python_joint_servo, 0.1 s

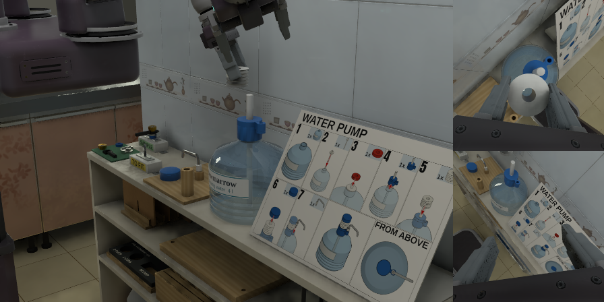R joints 58 -7 36 132 69 47 -5, 299 -281 452, 56 39 -73, 80 -48 36, 94. L joints -15 23 42 85 58 18 88, 486 13 336, 24 -34 -91, -80 -60 1, 52. Torso joints 933. Base. Camera -337 -1069 583, 56 77 -31, 81 -59 -1
right.servo_j([1.004, -0.122, 0.624, 2.301, 1.199, 0.820, -0.081])
right.gripper.move(0.094)
left.servo_j([-0.261, 0.410, 0.738, 1.484, 1.009, 0.320, 1.537])
left.gripper.move(0.052)
torso.move(0.933)
base.move(0.000, 0.000, 0.000)

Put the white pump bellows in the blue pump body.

left.servo_j([-0.259, 0.408, 0.741, 1.483, 1.012, 0.322, 1.533])
left.gripper.move(0.049)
